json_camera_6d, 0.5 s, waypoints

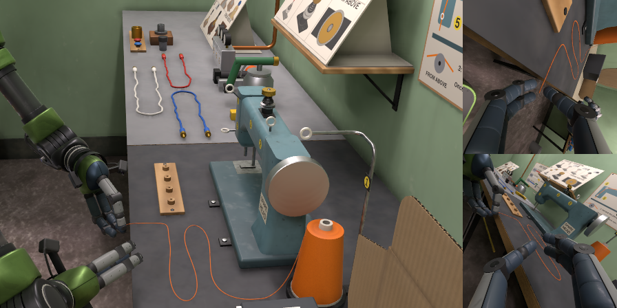R -170 166 925, 56 -30 77, 65 -42 -63, 10, tips 0 -14 146, 12 13 147, -12 13 147. L -219 138 1106, 50 83 -24, 45 -48 -75, 10, tips 0 14 146, 12 -13 146, -12 -13 146. Base. Camera 618, 5 -90 -44
{"right": {"position": [-0.170, 0.166, 0.925], "rotation": [-0.514, -0.857, 0.042, 0.651, -0.422, -0.631], "gripper": 0.010, "thumb": [0.000, -0.014, 0.146], "index": [0.012, 0.013, 0.147], "middle": [-0.012, 0.013, 0.147]}, "left": {"position": [-0.219, 0.138, 1.106], "rotation": [0.743, -0.269, 0.613, 0.445, -0.485, -0.753], "gripper": 0.010, "thumb": [0.000, 0.014, 0.146], "index": [0.012, -0.013, 0.146], "middle": [-0.012, -0.013, 0.146]}, "base": [0.000, 0.000, 0.000]}

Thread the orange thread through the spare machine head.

{"right": {"position": [-0.170, 0.166, 0.925], "rotation": [-0.514, -0.857, 0.044, 0.652, -0.423, -0.630], "gripper": 0.010, "thumb": [0.000, -0.014, 0.146], "index": [0.012, 0.013, 0.146], "middle": [-0.012, 0.013, 0.146]}, "left": {"position": [-0.219, 0.138, 1.106], "rotation": [0.743, -0.270, 0.612, 0.445, -0.484, -0.754], "gripper": 0.000, "thumb": [0.000, 0.006, 0.146], "index": [0.012, -0.008, 0.146], "middle": [-0.012, -0.006, 0.147]}, "base": [0.000, 0.000, 0.000]}
